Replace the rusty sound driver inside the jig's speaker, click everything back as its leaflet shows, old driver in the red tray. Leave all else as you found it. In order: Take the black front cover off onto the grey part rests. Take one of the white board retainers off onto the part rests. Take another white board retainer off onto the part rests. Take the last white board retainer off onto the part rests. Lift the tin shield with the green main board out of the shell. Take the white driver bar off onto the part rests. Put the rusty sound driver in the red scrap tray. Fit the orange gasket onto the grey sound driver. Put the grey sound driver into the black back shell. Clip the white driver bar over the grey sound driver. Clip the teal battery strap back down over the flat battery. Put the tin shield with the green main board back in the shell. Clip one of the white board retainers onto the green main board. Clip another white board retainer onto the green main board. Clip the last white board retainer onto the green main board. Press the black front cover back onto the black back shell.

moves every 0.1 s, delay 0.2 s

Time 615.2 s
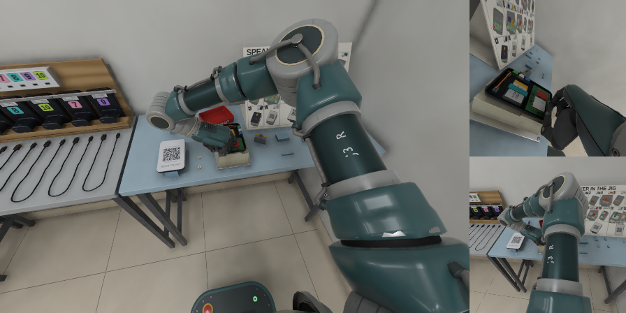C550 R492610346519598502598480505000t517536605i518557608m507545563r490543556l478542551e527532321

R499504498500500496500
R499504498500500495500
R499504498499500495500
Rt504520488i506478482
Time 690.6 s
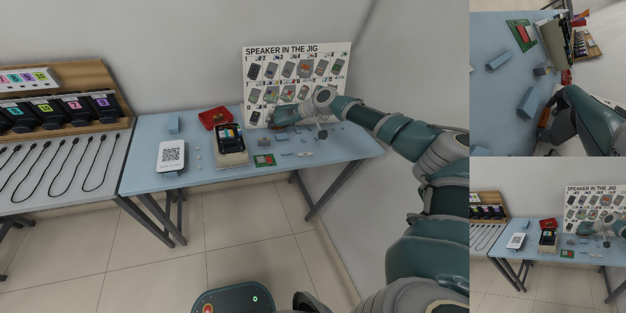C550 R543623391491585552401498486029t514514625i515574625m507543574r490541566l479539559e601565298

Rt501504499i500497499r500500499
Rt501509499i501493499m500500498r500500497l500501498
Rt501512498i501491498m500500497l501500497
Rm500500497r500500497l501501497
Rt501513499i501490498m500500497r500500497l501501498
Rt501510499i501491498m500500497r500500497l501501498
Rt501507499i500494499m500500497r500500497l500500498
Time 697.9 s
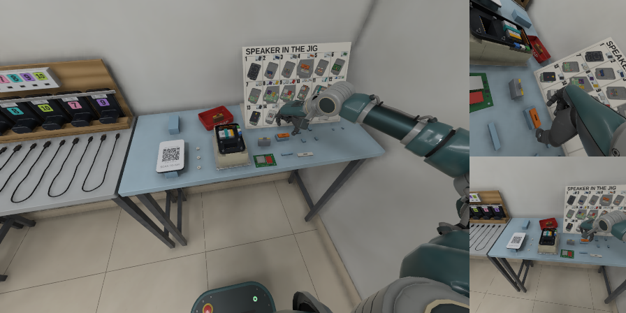C550 R548612377508598517434493574034t515513624i515581625m507544574r490540566l478539560e610561286

R500501500496519504500
R500501500496519505500
R500501501496519505500
R500501501496519505500
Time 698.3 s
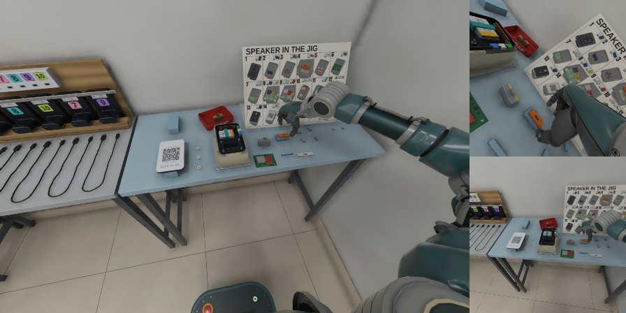C550 R548613377506599510455494589034t515513624i515581625m507544574r490540566l478539560e609562287

R500501501496519504500
R499501500497517504500
R500501500498511503500
R500500499499505501500
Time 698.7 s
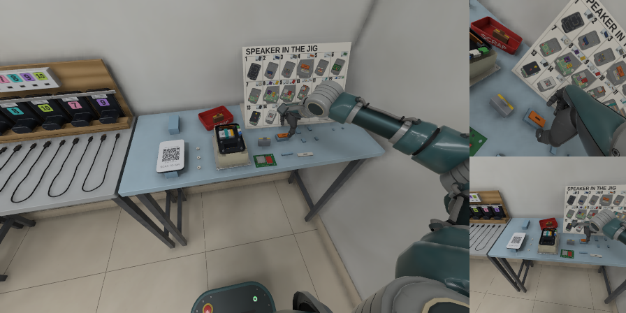C550 R548614378501600503480497598034t515513624i515581625m507544574r490540566l478539560e608563289

Re499496502
hold
hold
hold
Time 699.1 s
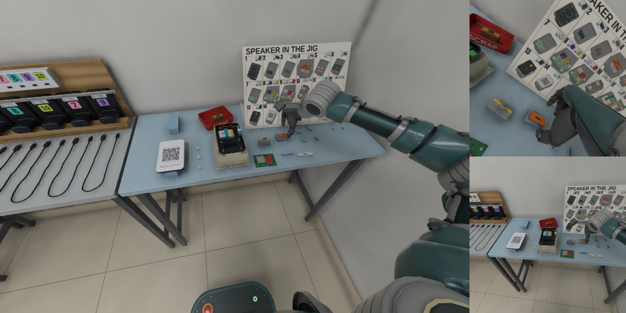C550 R548614378500600502488498599034t515513624i515581625m507544574r490540566l478539560e607563290

Rt500499500i500501500
Rt500494501i500507501
Rt500485501i500516500
Rt500479500i500521499
Rt500481498i500518498
hold
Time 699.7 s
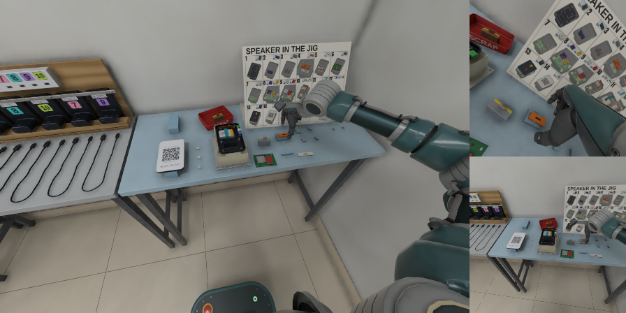C550 R548614378500600502487498599050t515503625i515592626m507544574r490540566l478539560e607562290

hold
hold
hold
R500504498t500505501i500495501
R501509498t500511501i500489501
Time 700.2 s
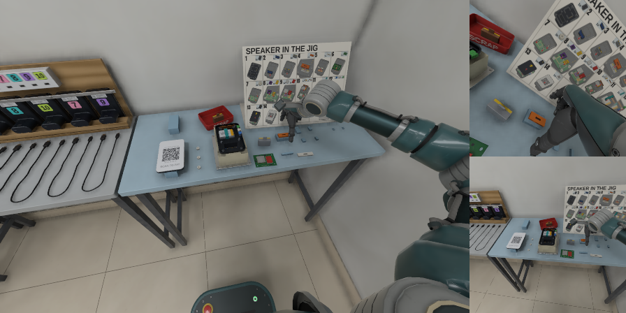C550 R548614378500600502487498599071t515488623i515605624m507544574r490540566l478539560e607562290

R502511498500501500500t500513501i500488501
R502508499t500511499i500492499
R501504499t500510493i500491491
Rt500512486i500489485
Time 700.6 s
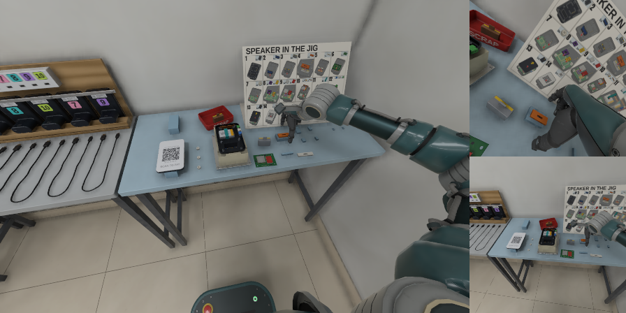C550 R549617378500600502488498599056t515498624i515593626m507544574r490540566l478539560e607563290

Rt501511484i501489483
Rt501510488i501491489
Rt502512494i502490496
Rt501510498
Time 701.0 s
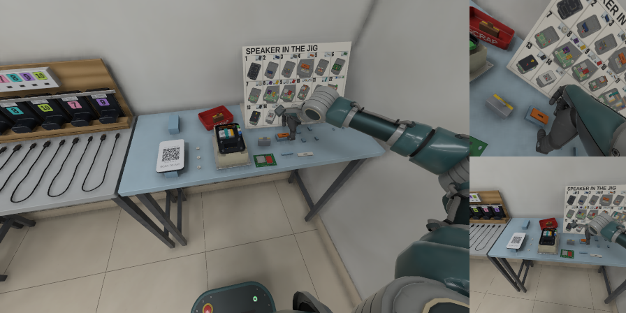C550 R549618378500600502488498599034t516513612i515579612m507544574r490540566l478539560e607563290

Rt500504499
Ri500496500
Rt500499500
Ri500498500
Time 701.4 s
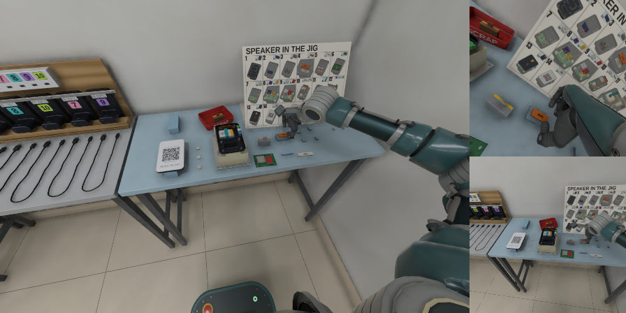C550 R549618378500600502488498599018t517524606i517570608m507544574r490540566l478539560e607563290

Rt500501500
R499504498t500504499i500496499m500500499r500500499l500500499
R499511498t500502500i500499500m499500500r500500501l501500500
R499516498t500503499i500497499m500500499r499500500l501500499
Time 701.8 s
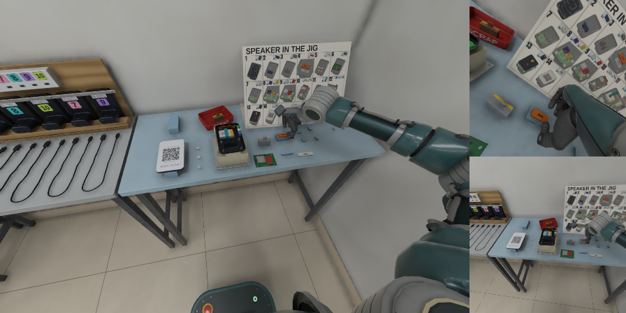C550 R549618378500600502488498599017t517524606i517567608m507544574r490540566l478539560e607563290

R499513499t501501500i500502500m500500501r500500501l500500501
R499508500m500500501
Rt500500501
R499500499
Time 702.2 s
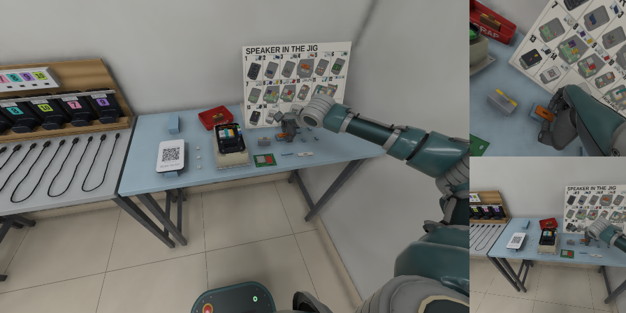C550 R549623377500600502488498599013t517527606i518566607m507543574r490540566l479539559e607565290

hold
Rt500505500i500496500
hold
Ri500496501
Ri500495501
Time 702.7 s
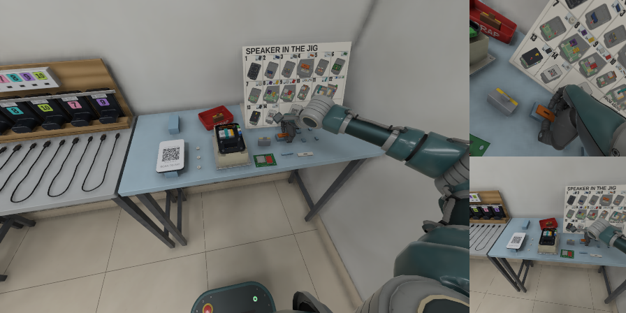C550 R549624377500600502488498599011t517529607i518565607m506543574r490540566l478539560e607565290

Rt500501500
Rt500502500i501494500
Rt500499499i500498498l501500499
Rt501502498i501496497m500500498r500500498l501500498
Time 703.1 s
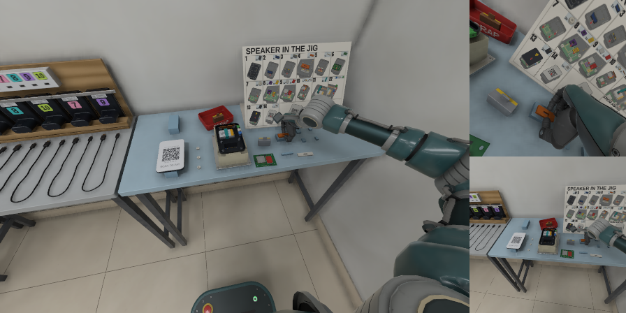C550 R549624377500600502488498599006t517531607i518561609m506543574r490540566l478539560e607565290

Rt501506497i501494496m500500497r500500497l501500497
Rt501507497m500500497
R499497499t500508497i501492497m500500497r500500497l501500497
R499493499m500500497r500500497
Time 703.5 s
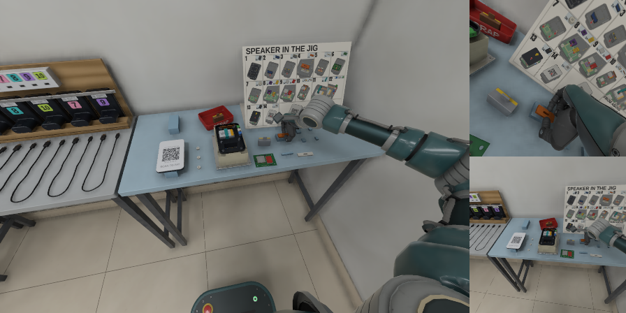C550 R549624377500600502488498599005t518532606i518560608m506544572r491540564l479539558e607565290

R499488499m500500497l500500498
R499485499m500500497r499500497l500500498
R499487499
R499492499m500500497r500500497l500501498
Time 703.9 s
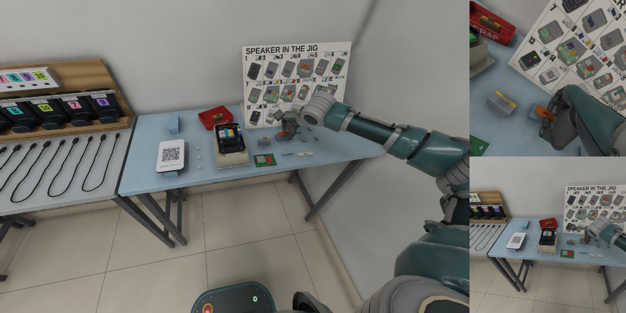C550 R549621377500600502488498599004t518532606i518560608m506544568r491540561l479539555e607564290

hold
Rm500500497r500501498l500501498
hold
hold
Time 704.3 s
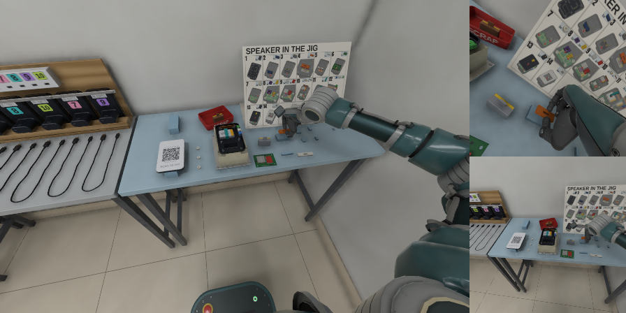C550 R549618377500600502488498599004t518532606i518560609m506544565r491540558l479540553e607564290

R487491493500503500500m500501499r500501499l500501499
R474483487500506500500
R463475482500508500500
R461475481500508500500i502491495r499501499
R465478483500508500500e485493518
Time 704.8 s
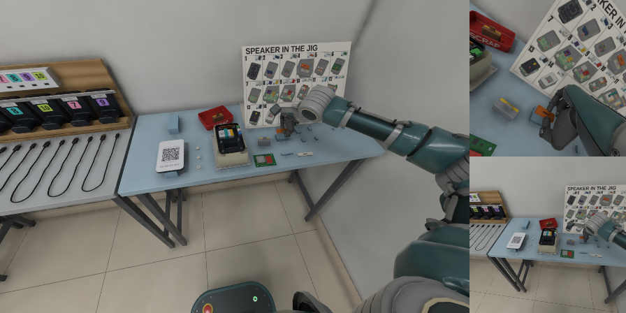C550 R545615375499600502492498600005t518532606i518560609m506544563r490541557l478541551e606563291

R472483486500506500500
R482494491500504500500
R491504495
R497507498
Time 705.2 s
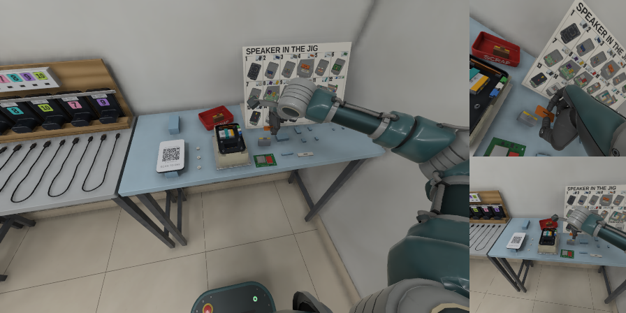C550 R532607369500600502503498600005t518532606i518560609m506545563r490542556l478541551e601561298

hold
hold
hold
hold
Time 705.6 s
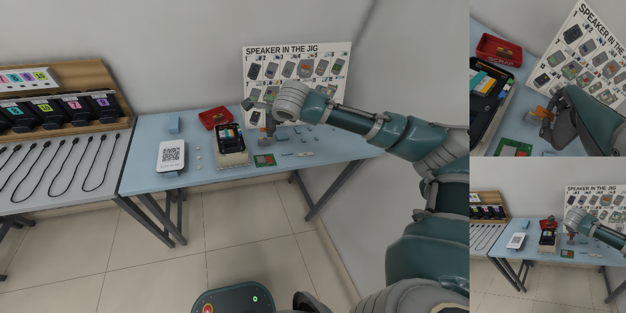C550 R529608368500600502504498600005t518532607i518560609m506545563r490542556l478541551e600562299

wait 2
R499510499499499499500
R499519500
R499521500
R500514500
R500509499
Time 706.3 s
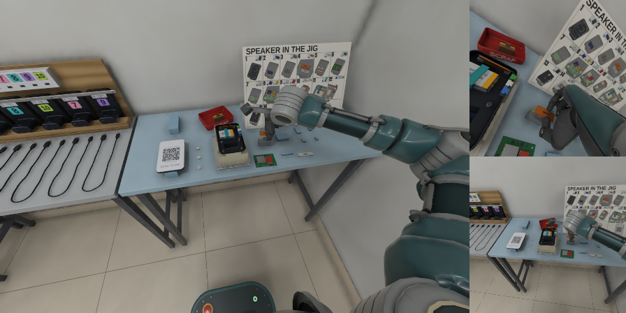C550 R529613368500600501503499600005t518532607i518560609m506545563r490542556l478541551e600563299

R499506499
R499503499
hold
hold
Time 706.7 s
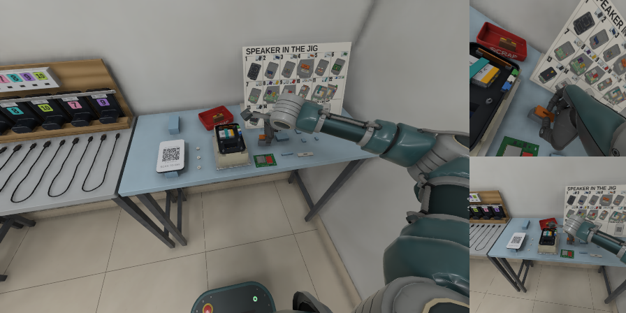C550 R529617368500600501503499600005t518532606i518560608m506545563r490542556l478541551e600565299

hold
R500503499
R500505499
R500507499
R499508499500500500500
hold
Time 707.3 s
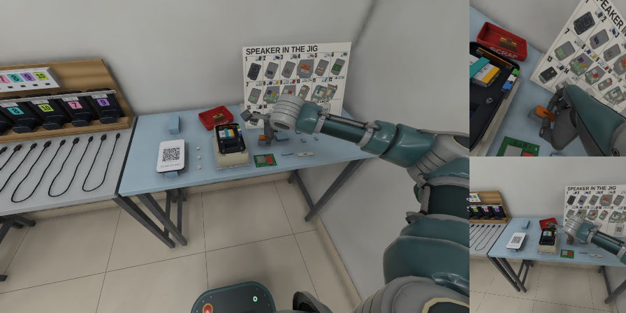C550 R529617369500600502503498600005t518532606i519560608m506545563r490542556l478541551e600566299

hold
hold
R500505498
hold
